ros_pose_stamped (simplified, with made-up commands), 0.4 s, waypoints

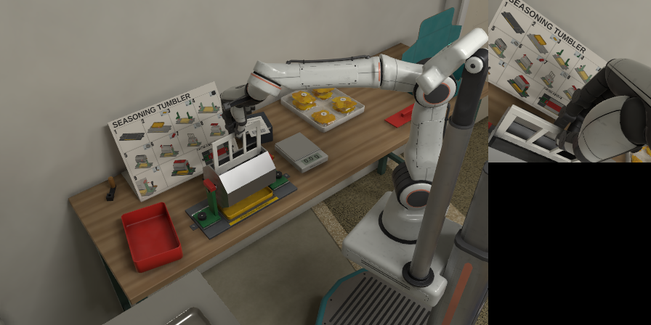R 545 249 314, 7 1 -100, 95 -31 6, 0, tips 21 55 177, 33 74 178, 8 76 177, -14 60 79, -31 59 72. Base. Camera -299 1076 1218, 53 -53 -66, -75 -66 -7
pose: {position: {x: 0.5447, y: 0.2486, z: 0.3143}, orientation: {x: 0.809, y: 0.587, z: 0.030, w: 0.016}}
gripper: {position: 0.0000}
thumb: {thumb_x: 0.0208, thumb_y: 0.0545, thumb_z: 0.1767}
index: {index_x: 0.0334, index_y: 0.0737, index_z: 0.1785}
middle: {middle_x: 0.0083, middle_y: 0.0763, middle_z: 0.1773}
ring: {ring_x: -0.0140, ring_y: 0.0604, ring_z: 0.0794}
little: {little_x: -0.0309, little_y: 0.0590, little_z: 0.0725}
base: {forward: 0.0000, left: 0.0000, turn_left: 0.000}

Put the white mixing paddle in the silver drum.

pose: {position: {x: 0.5456, y: 0.2478, z: 0.2785}, orientation: {x: 0.809, y: 0.587, z: 0.030, w: 0.016}}
thumb: {thumb_x: 0.0243, thumb_y: 0.0802, thumb_z: 0.1670}
index: {index_x: 0.0304, index_y: 0.0587, index_z: 0.1725}
middle: {middle_x: 0.0080, middle_y: 0.0663, middle_z: 0.1722}
ring: {ring_x: -0.0142, ring_y: 0.0608, ring_z: 0.0789}
little: {little_x: -0.0303, little_y: 0.0590, little_z: 0.0726}
base: {forward: 0.0003, left: 0.0005, turn_left: 0.000}
